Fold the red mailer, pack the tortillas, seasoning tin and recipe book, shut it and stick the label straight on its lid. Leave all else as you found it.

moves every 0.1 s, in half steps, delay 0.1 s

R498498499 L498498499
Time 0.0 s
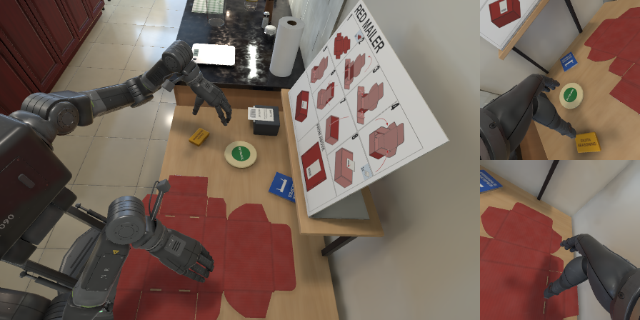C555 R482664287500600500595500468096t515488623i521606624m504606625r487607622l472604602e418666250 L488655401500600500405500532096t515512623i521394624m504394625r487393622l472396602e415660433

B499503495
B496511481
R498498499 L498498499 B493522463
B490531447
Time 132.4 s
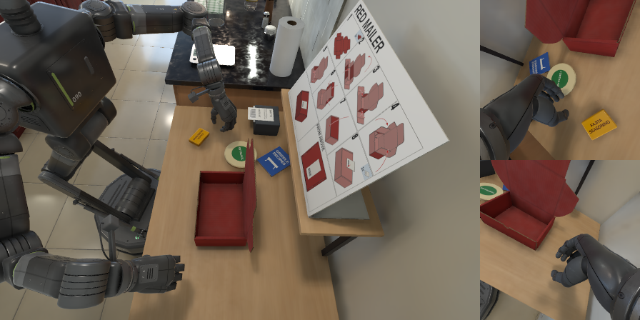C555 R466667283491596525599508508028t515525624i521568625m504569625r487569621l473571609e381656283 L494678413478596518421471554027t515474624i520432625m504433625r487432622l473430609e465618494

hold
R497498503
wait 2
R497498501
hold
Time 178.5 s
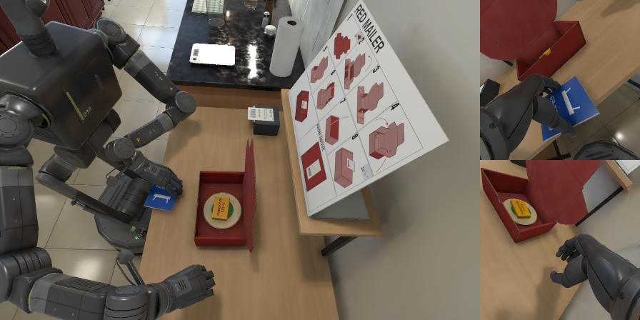C555 R485674272504600503586495551035t515522625i521572625m504571625r488572622l472574609e392650273 L448702350506600492402507520096t515510624i521399626m504399625r487399622l472403606e457670428

L575410479500494500500e561382481
L596426473500492500500e555378490
L603438472500492500500e545378494
L608454470500490500500e531390494
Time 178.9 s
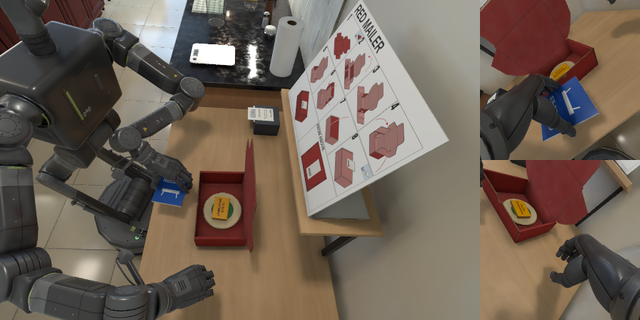C555 R485674272504600503586495551035t515522625i521572625m504571625r488572622l472574609e392650273 L461684346506600492402507517096t516510624i521399626m504399625r487399622l472403606e468648425

L613470468500490500500t498482503m500509500r501503500e516424494
L613496468500490500500e502468490
L611512469498492499500e495494482
L594522472499494497500e489504480
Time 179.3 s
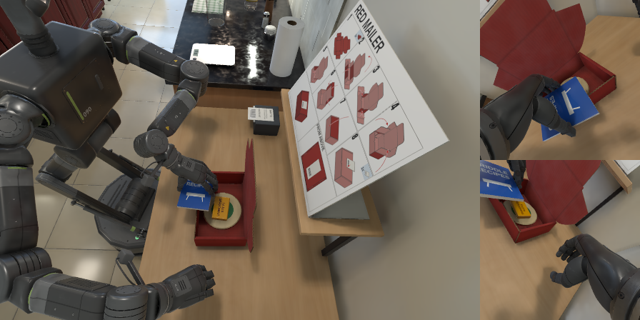C555 R485674272504600503586495551035t515522625i521572625m504571625r488572622l472574609e392650273 L483678340506600493401506510096t515510624i521399626m504399625r488399622l472403606e472632424

L572520482499496497500e490506478
L537512490
hold
L499500502
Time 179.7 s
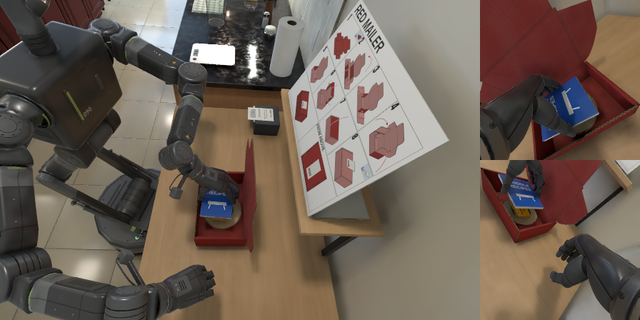C555 R485675272504600503586495551035t515522625i521572625m504571625r488572622l472574609e392650273 L498682336506600493400507507096t515510624i521399626m504399625r488399622l472403606e471633421

Lr500504501
hold
hold
L505516504500498500500
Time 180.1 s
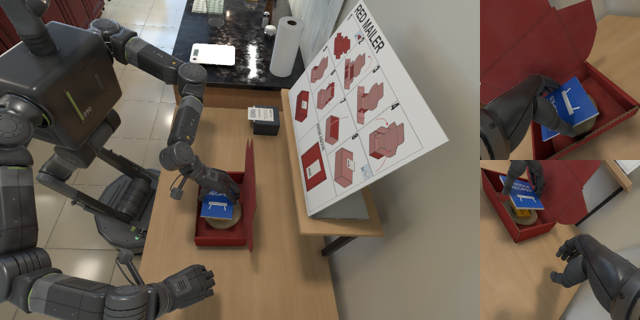C555 R485674272504600503586495551035t515522625i521572625m504571625r488572622l472574609e392650273 L499682335507600493401507507096t515510624i521399626m504399625r488400622l472403606e471633421

L509538504
L507562503
L503568503
L499558502
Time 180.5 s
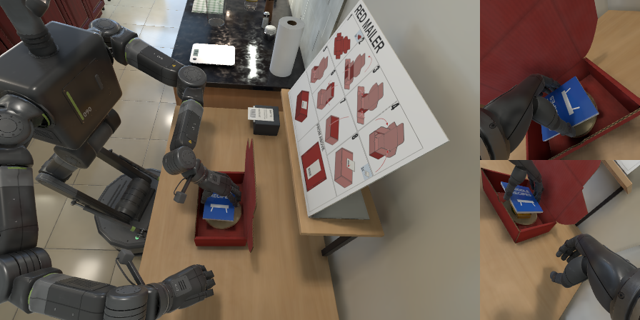C555 R485674272504600503586495551035t515522625i521572625m504571625r488572622l472574609e392650273 L500689336507600493400507506096t515510624i521399626m504399625r488400622l472403606e470637421

L499538502t500487503i500506502m501506501r500502500
L497518503t500496501i500502500m500502500r500501500
Lt500501500i500499500m500499500r500499500
Lt500501500r500499500l500499499
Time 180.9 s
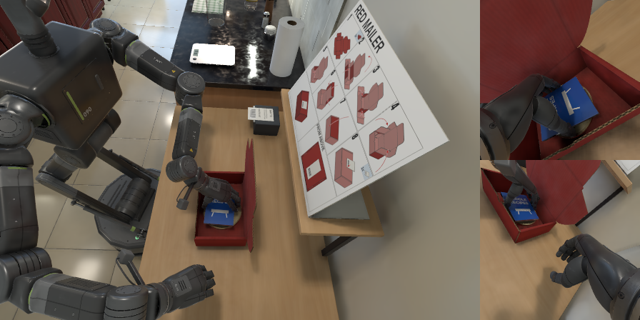C555 R485674272504600503586495551035t515522625i521572625m504571625r488572622l472574609e392650273 L500698336507600493400508506096t515511623i521399626m504399625r488399622l472403606e468642420

L499500502499500502500t500501500i500497499m500498500r500498500l500498499
Lt500501500i500497499m500497500r500497500l500497499
Lt500504498i500491496m500494499r500494499l500494497
Lt500507497i500491495m500492498r500492498l500491494
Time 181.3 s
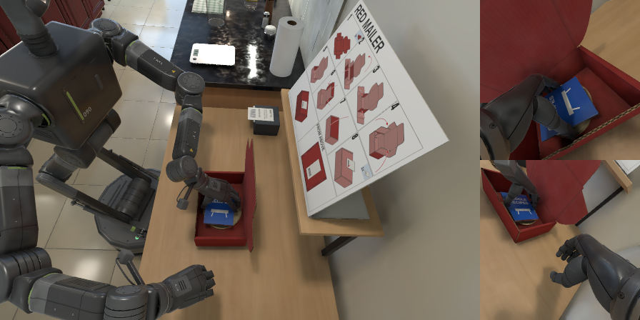C555 R485674272504600503586495551035t515522625i521572625m504571625r488572622l472574609e392650273 L500698336506600493400507506096t515514622i521397625m504397625r488397622l472401605e468642420

Lt500505498i500491496m500494498l500491494
Lt500501499i500496497
Lt500499500i500497498l499494496
Ll499496498
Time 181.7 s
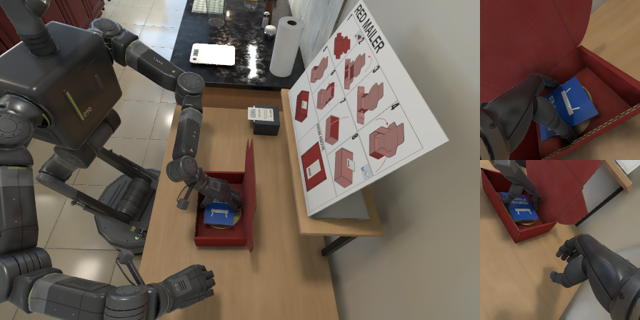C555 R485674272504600503586495551035t515522625i521572625m504571625r488572622l472574609e392650273 L500698336506600493400507506096t515519620i521392623m504389623r488389620l473395602e468642420

Ll499496498
hold
Lt500499500l500501500
hold
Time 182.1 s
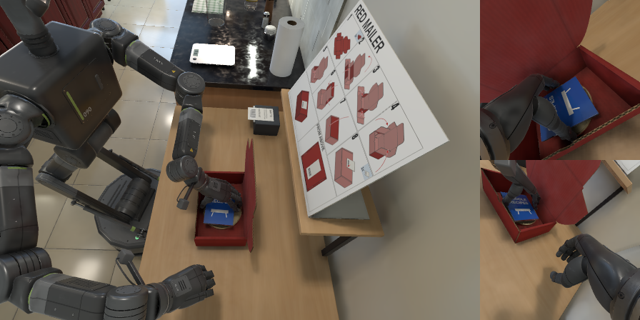C555 R485674272504600503586495551035t515522625i521572625m504571625r488572622l472574609e392650273 L500698336506600493400507506096t515517621i521393624m504389623r488389620l472391599e468642420

Ll500499499
Ll499498499
Ll499498499
Ll499498498
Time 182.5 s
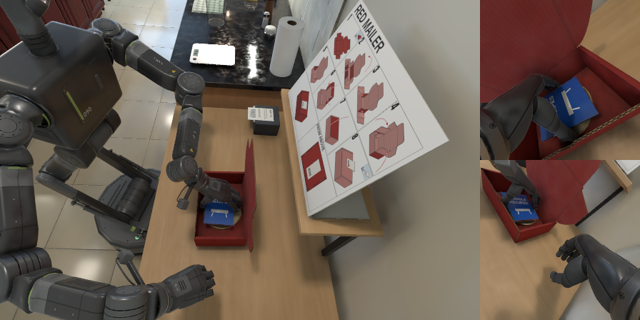C555 R485674272504600503586495551035t515522625i521572625m504571625r488572622l472574609e392650273 L500698336506600493400507506096t515517621i521393624m504389623r488389620l473394601e468642420

Ll500498498
hold
L497484503l499496497e503486497
L497458503l499496498
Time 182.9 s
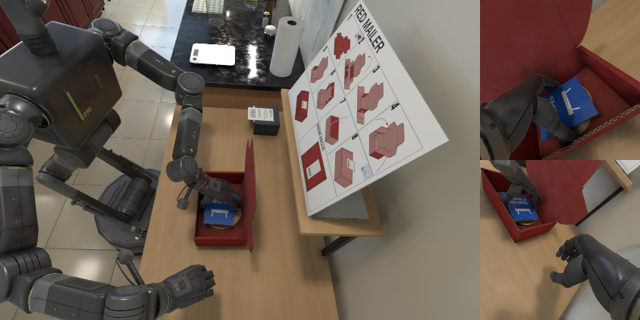C555 R485674272504600503586495551035t515522625i521572625m504571625r488572622l472574609e392650273 L500698336506600493400507506096t515517621i521393624m504389623r488389620l473394601e468642420

L497434503t500498501i501500500m500501501r500502501l499499500
L492422503t500494502i500502501m500503501
L488420503498498499500t500495503m500505502r500504502l500504503
L485422504495498498500t500496501i500502500m500503500e509462500
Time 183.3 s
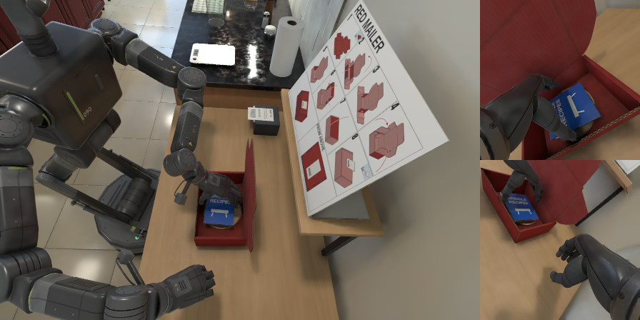C555 R485674272504600503586495551035t515522625i521572625m504571625r488572622l472574609e392650273 L500688336507600493400507506096t515515621i521395625m504390624r488391620l472393601e470637421

L485424504494496495500t500501500i500502500m500502501l500502501
L485424504494496495500t500498501m500504500r500504500l500502501
L485424504494496495500t500499501i500502501r500505500l500502501
L485422504494496495500t500497501m500505500l500501501e505448502
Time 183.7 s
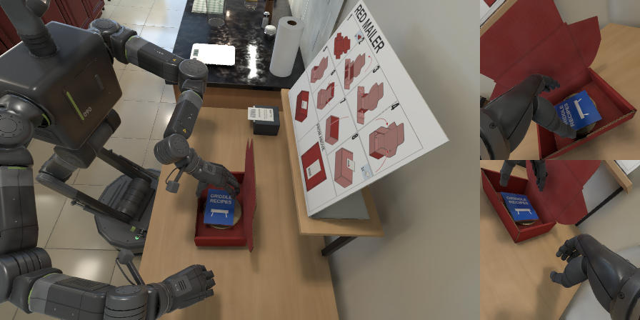C555 R485674272504600503586495551035t515522625i521572625m504571625r488572622l472574609e392650273 L497675336509599490401509504096t515512623i521398625m504393625r488393622l472397603e472630422

L485422504492498494500t500497501i500505501m500506501r500505500l500504502e505436502
L484424506492498494500i500504500l500504502e504426506
L486424507493496497500t500493500i500503499m500506500r500505500l500505503e500432504
L486424507493496497500t500494500i500502499r500504500l500502501e496438498
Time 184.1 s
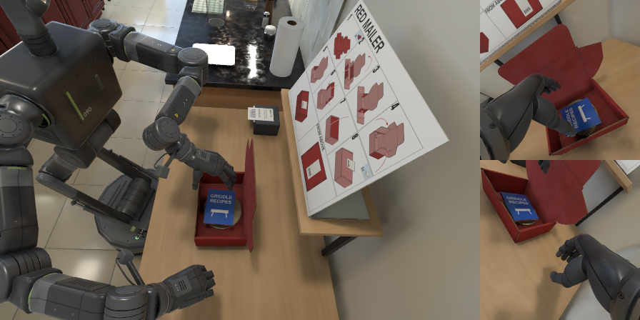C555 R485674272504600503586495551035t515522625i521572625m504571625r488572622l472574609e392650273 L494658336514598484401514501093t515509624i521403626m504401626r488401622l472401605e473619423

L487430505493496497500t500490500i500504500m500504500r500505500e495448498
L488442503494498495500t500495500i500506500m500505500r500505500l500501500e494454499
L492460503t500498500i500502500m500501500l500502501e495464502
Lt500494501i500504501m500503500l500504502e496482498
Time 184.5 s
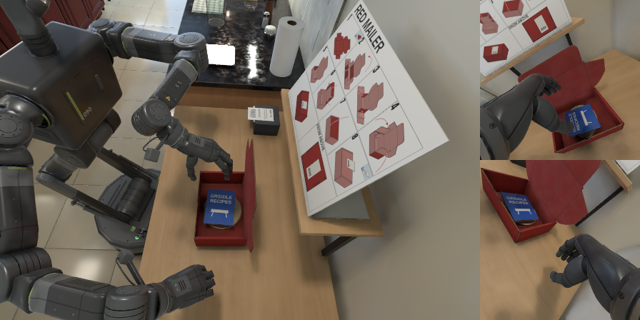C555 R485674272504600503586495551035t515522625i521572625m504571625r488572622l472574609e392650273 L492645336517597480401517498078t515499624i521407625m504406625r488406622l472403606e473608424

L498494504t500498500i500501500
Lt500494500i500504500
Lt500490500i500506500m500503500
Lt500502500i500499500m500501500
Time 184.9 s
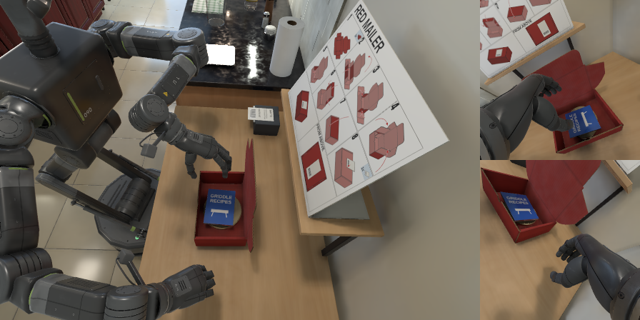C555 R485675272504600503586495551035t515522625i521572625m504571625r488572622l472574609e392651273 L492643336517596480401517498072t515496625i521410626m504409625r488408622l472407608e472605424

hold
Lm500499500
L498498504
hold
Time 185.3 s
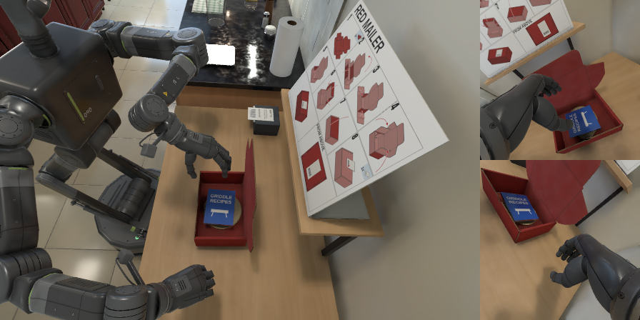C555 R485674272504600503586495551035t515522625i521572625m504571625r488572622l472574609e392651273 L492643336517596480402517498073t515497625i521410626m504410625r488408622l472407608e472605424

hold
hold
B497496505
B490486517
B482472534
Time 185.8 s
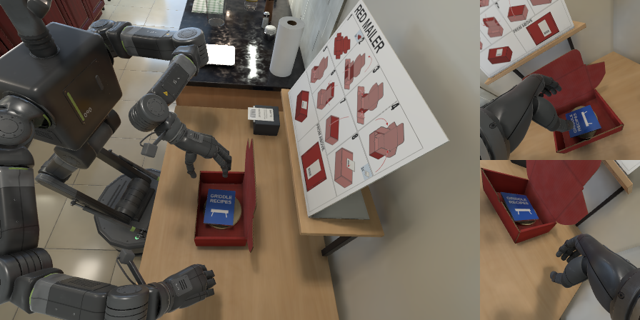C555 R485674273504600502585495552035t515522625i521572625m504571625r488572622l472574609e392651273 L492643337517596480401517497073t515497625i521409626m504410625r488408622l472407608e472605424

B476462547
B475460549
B478465542
B486478526
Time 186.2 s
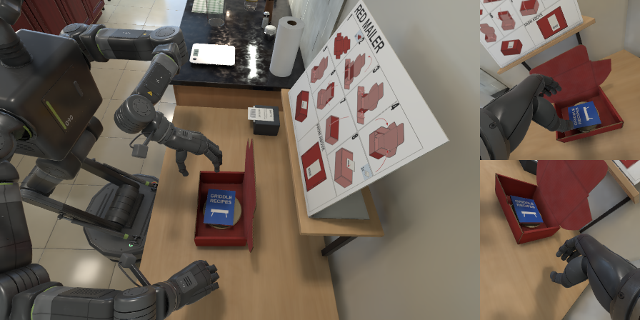C555 R487674274504600503578495562035t515522625i521572625m504571625r488572622l472574609e395651264 L485643339520596482403518485073t515497625i521409626m504410625r488408622l472407608e457605424

hold
hold
hold
hold
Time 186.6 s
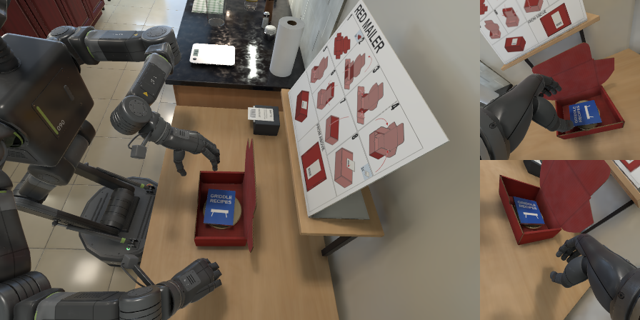C555 R489674276504600503576495565035t515522625i521572625m504571625r488572622l472574609e397651261 L485643341520596483403517481073t515497625i521409626m504410625r488408622l472407608e451605424

hold
hold
hold
hold
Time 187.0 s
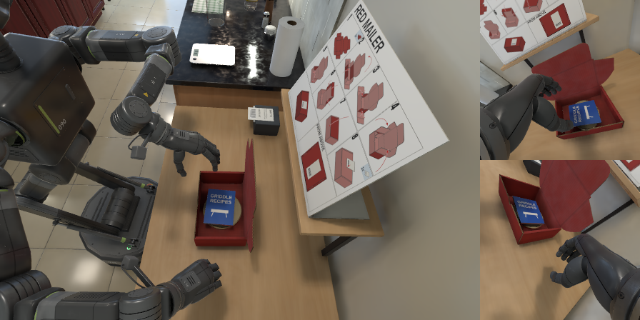C555 R488674275504600503576495564035t515522625i521572625m504571625r488572622l472574609e397651261 L485643339520596483403517482073t515497625i521409626m504410625r488408622l472407608e451605423

hold
hold
hold
R504494500506506501500 L504492500r500502500l500501500
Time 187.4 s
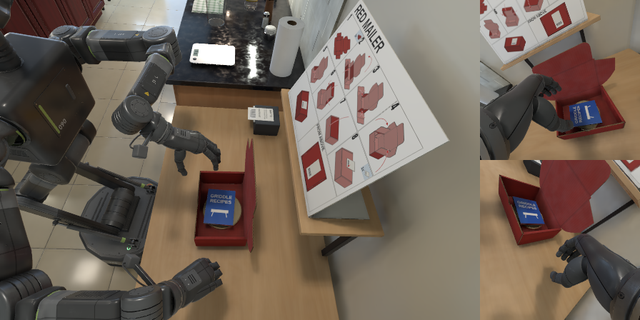C555 R489674275504600503576495564035t515522625i521572625m504571625r488572622l472574609e397651261 L485643340520596483403517482073t515497625i521409626m504409625r488408622l472407608e451605423

R514490502514512504500 L514484502500502500500t500496500i500502500m500502500r500504500l501503501
R528486506524520506500 L527478503500504500500t500499500i500501500r500502500l500501500
R534484507529524509500 L534474502500506500500t500496500i500504500m500505500r500504500l500504501
R537484506532526508500 L537472501t500497500i500504500
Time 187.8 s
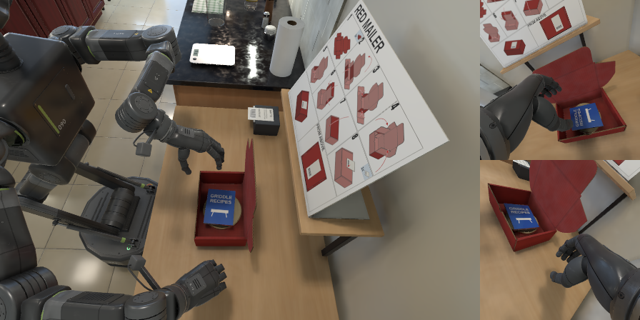C555 R492673276502599514582491556035t515522625i521572625m504571625r488572622l472574609e400651262 L489640340520596483403517483070t515495625i521411626m504411625r488411622l472409609e451605424

R536482503532526508500 L537470501499504497500m500505500r499505500l500504501
R536482503532526508500 L537468501499504497500t500497500i500504500
R535482505532526508500 L537468501498506499500t500497500i500504500m500504500r500505500l500504500
R534484507532528508500 L537470501500506500500t500497500i500504500r500503500
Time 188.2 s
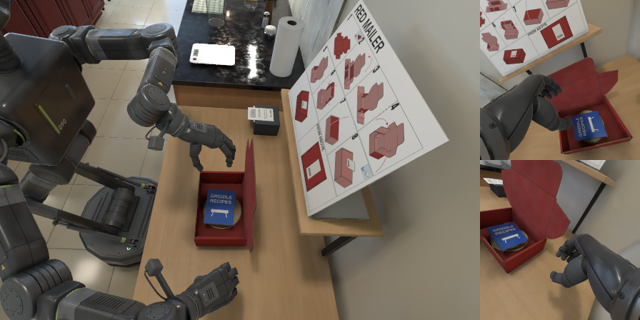C555 R500670277500594535591486538035t515522625i521572625m504571625r488572622l472574609e406650266 L496635339520596482403518486061t515492625i521416626m504416625r487416622l472414610e451603424

R534484507532528508500 L536472503500506500500t500497500i500505500m500504500r500504500l500504500
R535484505533528509500 L537470501t500496500
R534486507533526510500 L537470501499504497500i500505500m500504500r500504500l500504500e493484490
R534486507531526510500 L537472501499506497500t500496500m500503500e492474490
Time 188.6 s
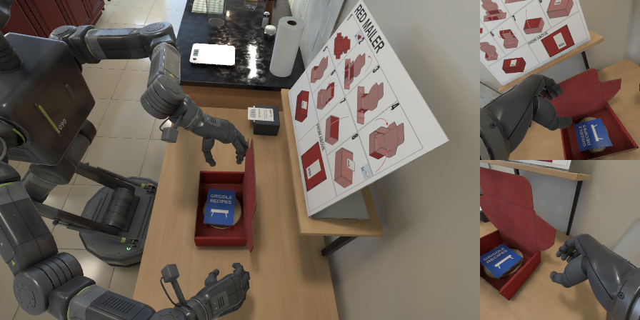C555 R507667279503583555597485517035t515522625i521572625m504571625r488572622l472574609e411650269 L504630339519596481402517490053t515488625i521421626m504420625r487420622l472418610e450602423

R534484507530526507500 L536472503t500496500i500504500m500505500r500504500l500504500e491474487
R532486506532528508500 L539474502500506500500t500496500m500503500r500503500e490484482
R534484507532528508500 L539474500t500495500i501504500m500504500r500504500l500504500
R532486506531526510500 L541480501498506499500t500495500r500503500
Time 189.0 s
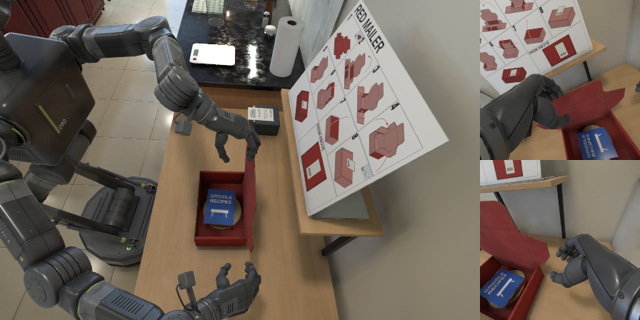C555 R514664280509570571599490496035t515522625i521572625m504571625r488572622l472574609e415650272 L512625339519596481402518494044t515484625i520425626m504425625r487424622l472422610e449597421

R532484508532526508500 L539484500499504497500t500498500i500502500m500501500r500503500l500503500
R525486507526522505500 L534490502499504497500t500492498i500505499m500503499r500502500
R519492506520518505500 L525496503t500498500i500501500m500501500
R511494505512510503500 L514498504500502500500t500493499i500504500m500502500
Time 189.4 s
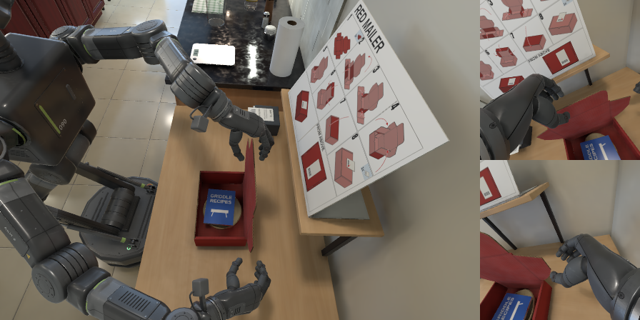C555 R521662282518556581598498479035t515522625i521572625m504571625r488572622l472574609e417651275 L520622339519596480402518497034t515478624i521430625m504428625r487428622l472426609e448597416

Lt500501500i500499500
Lt500501500i500499500
hold
hold
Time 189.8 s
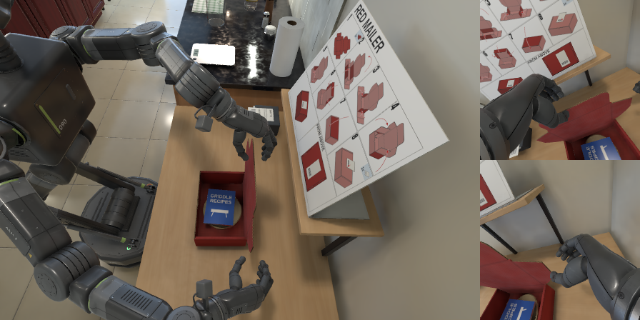C555 R522661282520553582597500476035t515522625i521572625m504571625r488572622l472574609e417651276 L521623339518596480402518497034t515477624i521429625m504429625r487428622l472426610e447598415

hold
L499510502t500498500i500502500m500502500r500503500l500502500
R497496503 L499522502t500495500i500503500m500501500r500505500l500505500
L499538502499500502500t500499500i500502500m500502500r500502500l500502500
L497544501t500496500i500505500m500505500r500505500l501505500
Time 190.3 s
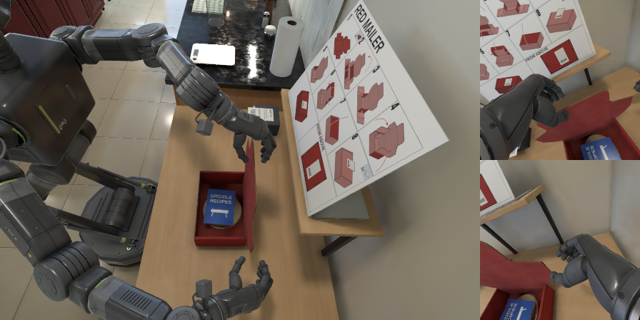C555 R522661282520553582597500476035t515522625i521572625m504571625r488572622l472574609e417651276 L521626339518596480402518497029t515475624i521431625m504430625r487431622l472429610e448599415

L497548501t500497500
L497542503m500504500
L498526504t500496499i500503499
Lt501488497i500507498m500503499
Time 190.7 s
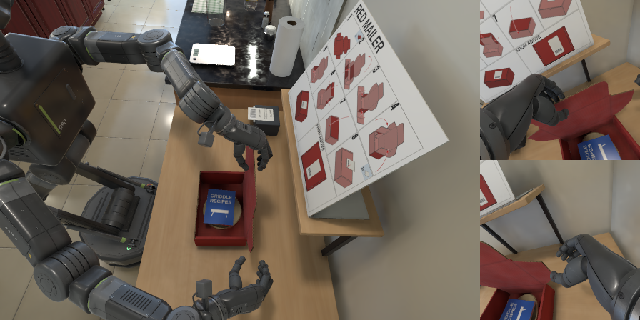C555 R522661282520553582597500476035t515522625i521572625m504571625r488572622l472574609e417651276 L521635339517596480402517497022t515472624i521435625m504435625r487435622l473433610e449604417

Lt500499500i500501500m500501500
Lt500494499i500503500m500502500r500506500l500506500
Lt499505502i500498501r500502500l500502500
Lt499500501i500503500m500504500r500505500l500506500
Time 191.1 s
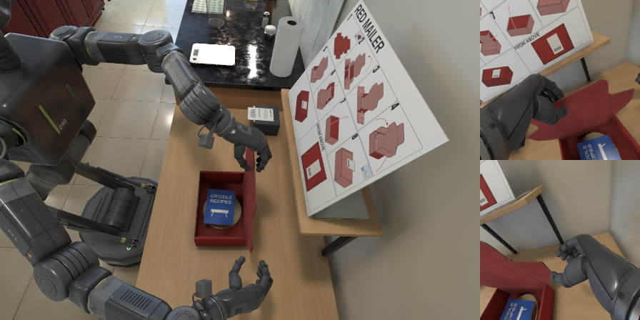C555 R522661282520553582597500476035t515522625i521572625m504571625r488572622l472574609e417651276 L521636339517596480402517497013t516466623i521439625m504437625r487438622l473435610e450605417

Lt499500501m500505500r500505500l500506500
Lt500497500i500504500
Lt500496500i500503500m500505500r500506500l500506500
Lt500496500i500503500m500505500r500506500l500506500
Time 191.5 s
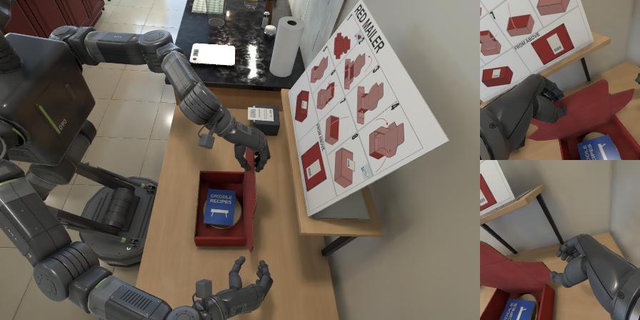C555 R522661282520553582597500476035t515522625i521572625m504571625r488572622l472574609e417651276 L522636339517596480402517497010t515466624i521441625m504442625r487443622l473441610e450605417

Li500504500m500505500r500505500
L497498503t500496500m500505500
Lt500501500i500504500
Li500504500m500501500
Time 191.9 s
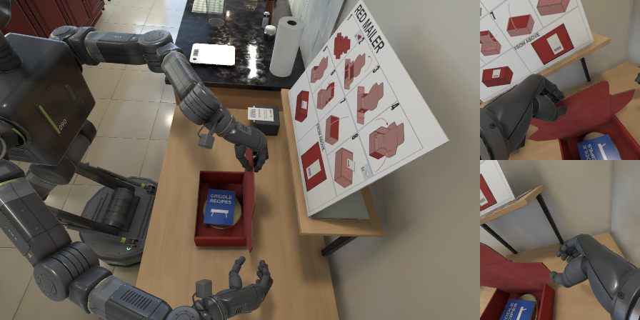C555 R522661282520553582597500476035t515522625i521572625m504571625r488572622l472574609e417651276 L521635339517596480402517497002t515463625i521446625m504447626r487448622l472447610e450605417

Lt501493498i500502499m500502499r500502499l500502499
Lt502481494i499506497m500504498r501503499
Lt503472488i499510494m500506496r501504498
Lt503472487i499512494m501507496l501502499
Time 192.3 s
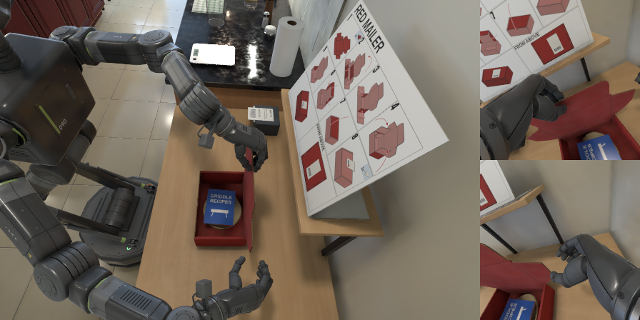C555 R522661282520553582597500476035t515522625i521572625m504571625r488572622l472574609e417651276 L521636339517596480402517497000t515462624i521448624m504448625r487448622l472447609e450605417

Lm501508496r501505498
L497496503499500497500t503474488
L490498502500500491500e501492507
L483500503499500482500i498512495
L473504501501498470500
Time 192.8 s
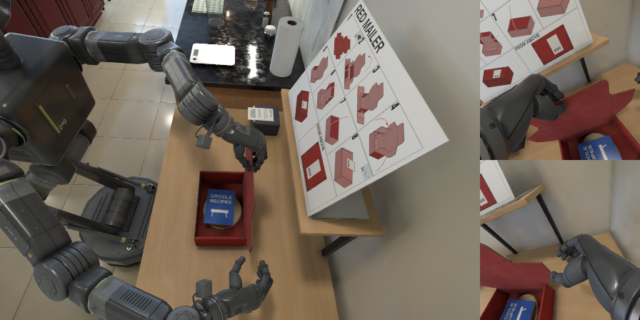C555 R522661282520553582597500476035t515522625i521572625m504571625r488572622l472574609e417651276 L521636339519596480402519498000t515461624i522448624m504448625r488449622l472447609e450605419

L468508503499498462500
L464512501501498459500e508522526
L466514502499498458500e509532519
L466516502499498458500
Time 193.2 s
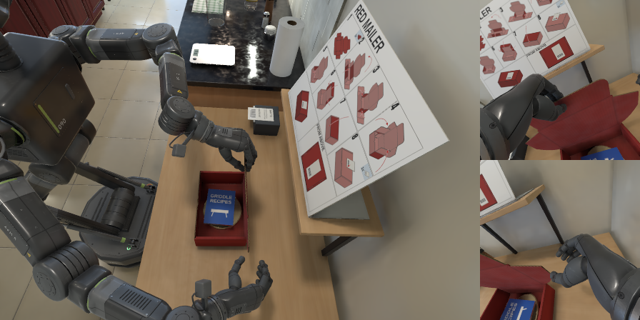C555 R522661282520553582597500476035t515522625i521572625m504571625r488572622l472574609e417651276 L516636338544588480411545499000t515460624i520447625m504448625r488449622l472447609e451605425

L469518501499498458500
L471522500501498459500
L476524500501498459500e503548493
L479528502501498459500t502475489i500514494r500505497l503504499e504572495
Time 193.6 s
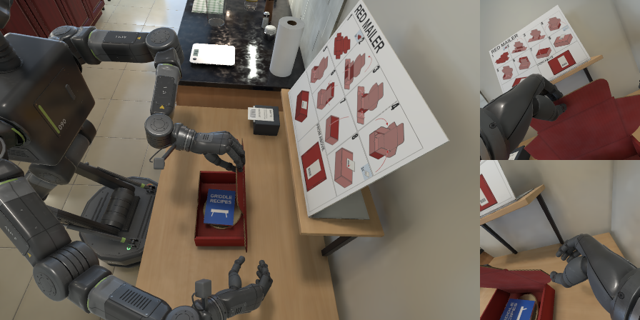C555 R522661282520553582597500476035t515522625i521572625m504571625r488572622l472574609e417651276 L510637338567572480427568499000t515460623i520447625m504448625r488448622l472446610e452609427

L484532502499498458500e502590495
L490534502498498460500e499592488
L491536500499498458500e493594490
L493536501499498458500t501477490m501510495l501505498e489592491
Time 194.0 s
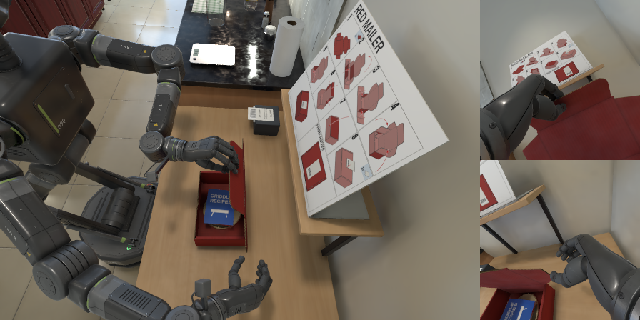C555 R522661282520553582597500476035t515522625i521572625m504571625r488572622l472574609e418651276 L507640338584550480449586499000t516459623i522446625m504447626r487448622l473445610e453622426

L493536501499498458500e483590488
L493534501499498458500e481586489
L493532501499498458500e477582487
L497536501499498458500e472582483
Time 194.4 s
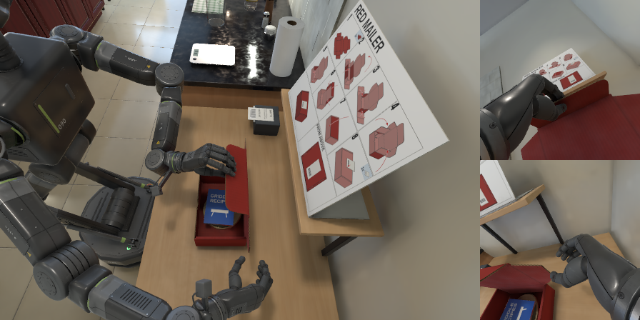C555 R522661282520553582597500476035t515522625i521572625m504571625r488572622l472574609e418651276 L506644338595524481475597500000t515460624i522447625m505448626r487448622l473447609e451638426

L504540502498498460500e468578479
L514546502500498471500e467566476
L522546501499498482500t501481492i498509496m500507496r501504498l501502499e469552477
L516530503t500493498i499503499m500502499r500501499l500499500e479536484
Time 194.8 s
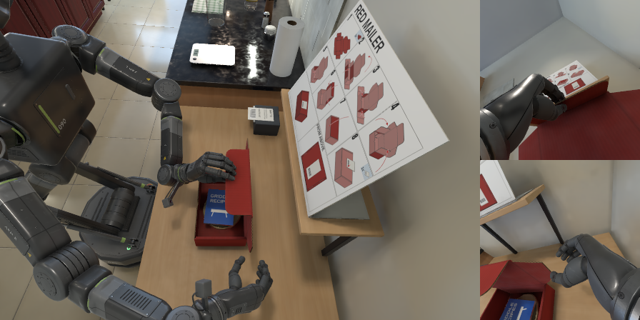C555 R522661282520553582597500476035t515522625i521572625m504571625r488572622l472574609e417651276 L508651338598501481499600500000t515461624i522448625m505448626r487448622l473448609e446652423

L504512502t501500500i500499500m500499500r500499500e487524494
L495496502t501500499i501498500m500499500r500499500l499497501e493514501
L490490502t501499499i501499500m500501500r500501500l500499500e494512504
L486486502501500503500t500500499i500499500m500501500r500501500l500499500e495510506
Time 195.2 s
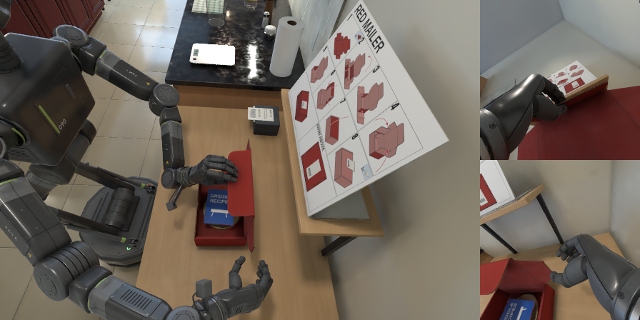C555 R522661282520553582597500476035t515522625i521572625m504571625r488572622l472574609e417651276 L508652338598499481501600500002t515462624i522446625m505445626r487445622l473446609e443657422

L481482503500500504500t500503500i500497500m500498499r500498499l500496500e498510510
L479478504499500506500t500510500i500490500m500492498r500490499l499490500e500506511
L477476503499498508500t500504501i499494500m500494499r500493499l500494500
L472466503501498513500t500506500i499490500m499490499r501489499l500492500
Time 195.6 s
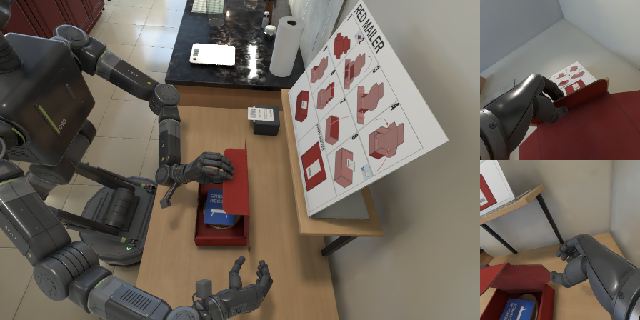C555 R522661282520553582597500476035t515522625i521572625m504571625r488572622l472574609e417651276 L505649338598502481498600500013t515467624i522440625m505440625r486440621l473440609e443659424

L466460502500500520500t500503500i499496500m499494500r501496500l500496500
L461450504499500530500t500508500i500493500m499492500r501493500l498489500
L460450511496500538500t500503500i500499500m500499500r500499501l500495500
L468458532491504540500t500506500i500495500m500496500r500495500l500493500e506498525
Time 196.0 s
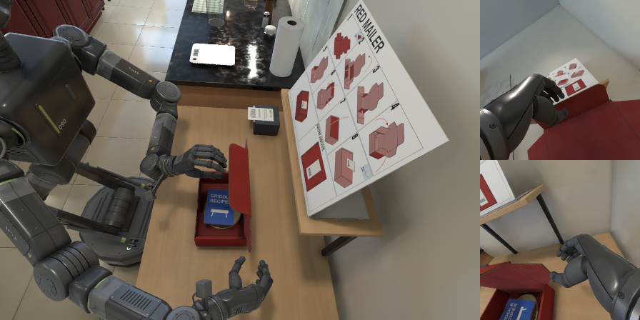C555 R522661282520553582597500476035t515522625i521572625m504571625r488572622l472574609e417651276 L498642338597518481482598499026t515473624i521432625m504432625r487432621l472431609e443659427

L479478556485506537500e505504546
L491492577478508534500e501512566
L494500587476508533500e492518575
L496502591474508532500e487520582
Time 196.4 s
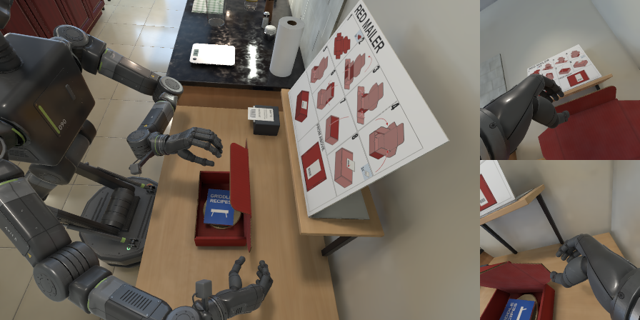C555 R522661282520553582597500476035t515522625i521572625m504571625r488572622l472574609e417651276 L494639349588539474457590490034t515477624i521429625m504429625r487428621l472426609e444659435

L496502591474510532500e484516583
L497504589474510534500e482514584
L500506588474508532500e480510583
L504508583474508532500e476506581
